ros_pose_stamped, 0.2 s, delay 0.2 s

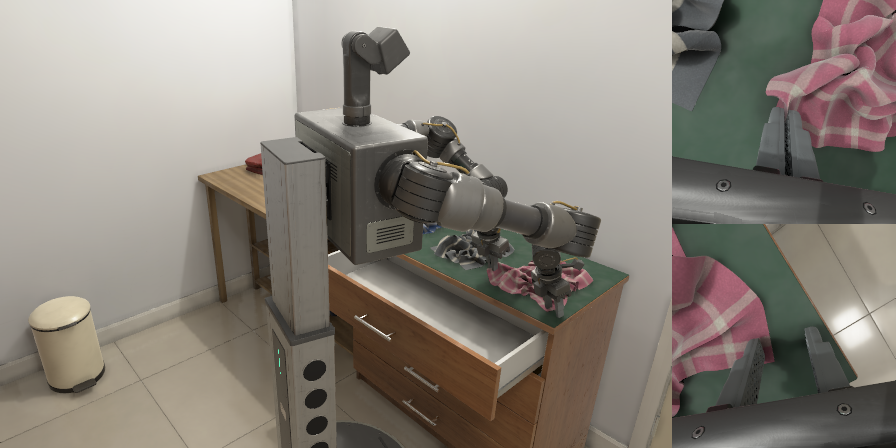R 618 -147 797, 31 -3 -95, -9 -100 0, 38. L 580 85 832, 30 7 -95, 22 -97 0, 2. Base. Camera -476 -1088 1670, 36 84 -41, 92 -40 -2
right_pose: {position: {x: 0.6184, y: -0.1469, z: 0.7969}, orientation: {x: 0.987, y: -0.044, z: 0.156, w: 0.006}}
right_gripper: {position: 0.0382}
left_pose: {position: {x: 0.5797, y: 0.0846, z: 0.8325}, orientation: {x: -0.981, y: -0.111, z: -0.155, w: 0.018}}
left_gripper: {position: 0.0023}
base: {forward: 0.0000, left: 0.0000, turn_left: 0.000}

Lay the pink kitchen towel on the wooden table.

right_pose: {position: {x: 0.6183, y: -0.1345, z: 0.8029}, orientation: {x: 0.987, y: -0.043, z: 0.156, w: 0.011}}
left_pose: {position: {x: 0.5797, y: 0.0843, z: 0.8326}, orientation: {x: -0.981, y: -0.111, z: -0.155, w: 0.018}}
left_gripper: {position: 0.0000}
base: {forward: -0.0002, left: 0.0000, turn_left: 0.000}
